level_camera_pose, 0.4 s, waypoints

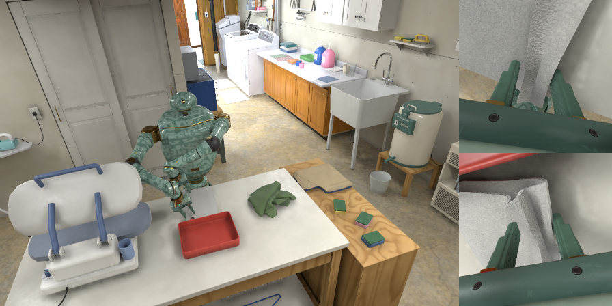R -320 1132 1260, 32 94 9, -91 33 -23, 42. L -366 1131 1453, 29 95 7, -92 30 -24, 39. Base. Camera 1162, -4 51 86, 100 8 0
R420783565532594509409533477042 L409783613529595507408530476039 B500500500

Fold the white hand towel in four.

R419776565532594508409534477085 L409776613529595508408530476086
